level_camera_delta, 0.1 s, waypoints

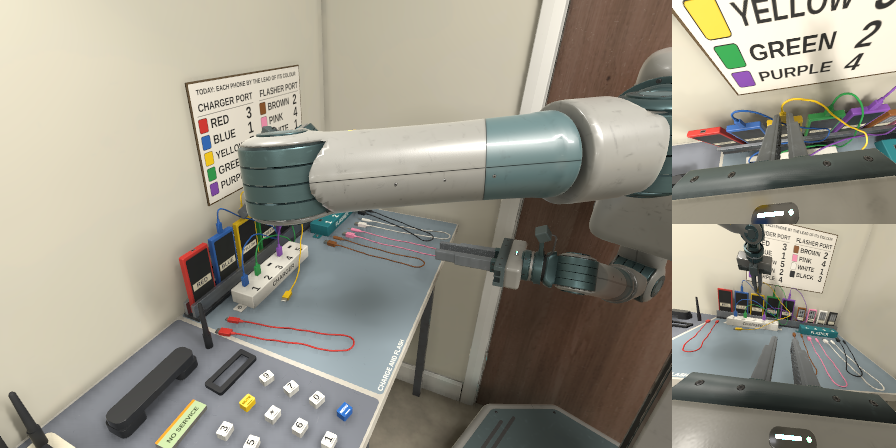R 239 456 734, -86 9 50, 50 -1 87, 26. L -223 391 826, -64 70 32, 44 0 90, 11. Base. Camera 569, -1 46 89, 100 1 0

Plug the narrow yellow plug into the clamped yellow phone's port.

R498500501500500500500 L499511500499500498489 B500499499
